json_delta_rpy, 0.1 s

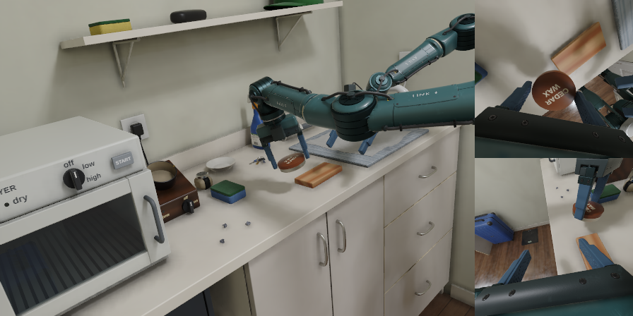R 481 191 122, 1 78 -63, 100 0 1, 94. L 587 304 101, -17 -19 -97, -71 -66 25, 84. Camera -98 982 480, 76 -55 -35, -62 -77 -14

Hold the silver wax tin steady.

{"right": {"position": {"x": 6.8, "y": 8.7, "z": -3.8}, "rotation": {"roll": 3.6, "pitch": -0.7, "yaw": -6.4}}, "left": {"grip": 0.65}}
